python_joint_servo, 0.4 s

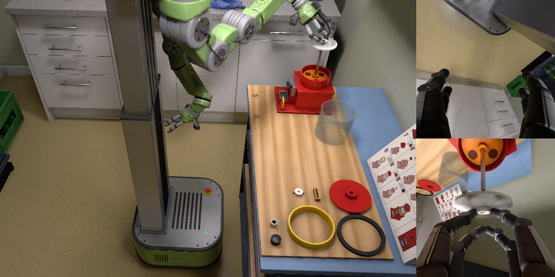R joints -54 35 49 22 -13 -118 25, 584 167 1183, 68 -40 -61, 51 86 1, 20, tips 18 -21 147, 18 15 147, -18 5 146, -18 -7 146. L joints -3 -42 39 30 147 66 -152, -2 258 611, -44 24 -87, -80 -55 25, 126, tips 18 74 147, 18 -74 147, -18 -74 147, -18 74 147. Torso joints 825. Base. Camera 176 -1187 1939, -2 71 -70, 100 4 1
right.servo_j([-0.951, 0.602, 0.851, 0.390, -0.229, -2.053, 0.431])
right.gripper.move(0.020)
right.move_thumb(0.018, -0.021, 0.147)
right.move_index(0.018, 0.015, 0.147)
right.move_middle(-0.018, 0.005, 0.146)
right.move_ring(-0.018, -0.007, 0.146)
left.servo_j([-0.050, -0.728, 0.684, 0.529, 2.562, 1.148, -2.658])
left.gripper.move(0.126)
left.move_thumb(0.018, 0.074, 0.147)
left.move_index(0.018, -0.074, 0.147)
left.move_middle(-0.018, -0.074, 0.147)
left.move_ring(-0.018, 0.074, 0.147)
torso.move(0.825)
base.move(0.000, 0.000, 0.000)

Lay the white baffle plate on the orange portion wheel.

right.servo_j([-0.950, 0.589, 0.844, 0.394, -0.238, -2.034, 0.434])
right.gripper.move(0.005)
right.move_thumb(0.018, -0.014, 0.145)
right.move_index(0.018, 0.005, 0.144)
right.move_middle(-0.018, -0.003, 0.143)
right.move_ring(-0.018, 0.001, 0.143)
